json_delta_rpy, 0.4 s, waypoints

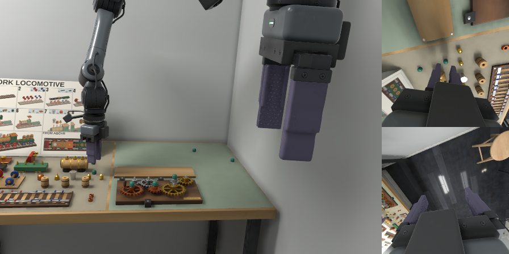R 303 -437 414, 0 0 -100, 0 -100 0, 94. L -79 331 60, 0 0 -100, -25 -97 0, 24. Base. Camera 192 -791 514, 4 96 -28, 100 -2 7

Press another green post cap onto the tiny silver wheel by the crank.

{"right": {"position": {"x": 0.7, "y": -0.6, "z": -0.5}}, "left": {"position": {"x": 0.7, "y": -1.4, "z": -39.0}, "rotation": {"roll": 0.0, "pitch": -0.1, "yaw": -0.3}}, "base": {"forward": 0.2, "left": 0.0, "turn_left": -0.1}}
